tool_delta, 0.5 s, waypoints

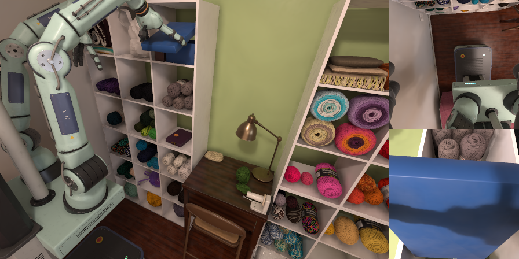R -144 68 958, 33 66 67, -90 1 44, 152, tips 0 -106 167, 15 107 166, -15 104 169. L -615 214 1106, 0 100 0, 90 0 -44, 152, tips 0 92 177, 15 -91 178, -15 -91 178. Camera 922, 2 49 87, 100 -4 0

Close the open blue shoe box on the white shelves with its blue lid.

R447499548499503501500t500514507i500492504m500484507 L500500500500500500500
